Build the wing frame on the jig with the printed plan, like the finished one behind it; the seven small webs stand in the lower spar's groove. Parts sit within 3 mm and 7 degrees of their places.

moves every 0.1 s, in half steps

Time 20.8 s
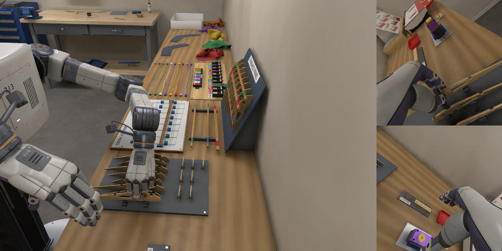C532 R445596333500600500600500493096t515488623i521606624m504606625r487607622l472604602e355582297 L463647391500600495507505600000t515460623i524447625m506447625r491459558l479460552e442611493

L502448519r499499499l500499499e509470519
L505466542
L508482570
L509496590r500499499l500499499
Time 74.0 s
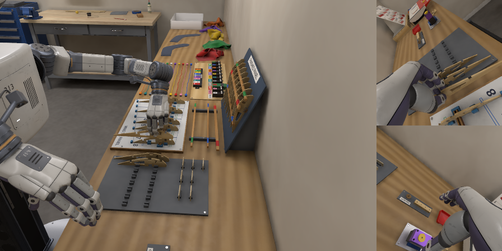C532 R445596333500600500600500493096t515488623i521606624m504606625r487607622l472604602e355582297 L469639461500600494506506600000t515460623i524447625m506447625r490457556l478458551e424607547

L513502607
L512500609
L510502608e458482544
L512500609e459480541
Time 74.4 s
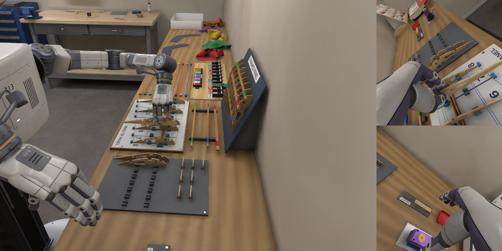C532 R445596333500600500600500493096t515488623i521606624m504606625r487607622l472604602e355582297 L472640485499600495507505600000t515460623i524447625m506447625r490457556l478458551e414605558

L512500609e463484534
L512500609e464484530
L512500609
L512500609
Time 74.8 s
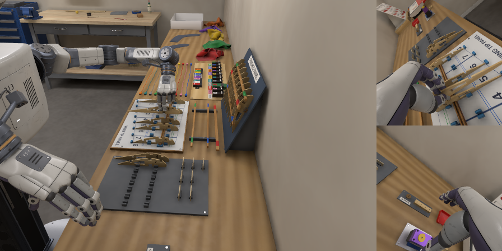C532 R445596333500600500600500493096t515488623i521606624m504606625r487607622l472604602e355583297 L474639508500600494506506600000t515460623i524447625m506447625r490457556l478458551e406602565

L512502609
L513502607
L513500607
L511502597
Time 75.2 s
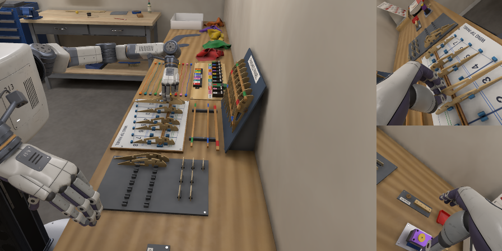C532 R445596333500600500600500493096t515488623i521606624m504606625r487607622l472604602e355583297 L477640531499600494506506600000t515460623i524447625m506447625r490457556l478458551e403600567

L509504581
L507516558
L505534533
L502540514e501504498
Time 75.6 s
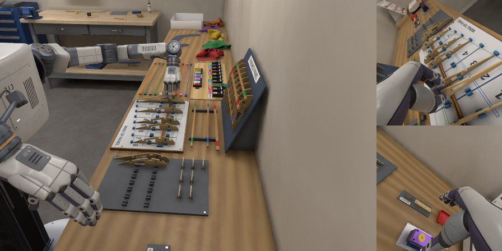C532 R445596333500600500600500493096t515488623i521606624m504606625r487607622l472604602e355583297 L478645542499600495506506600000t515460623i524447625m506447625r490457556l478458551e403601567

L500534504
L499520502
L500510500
hold
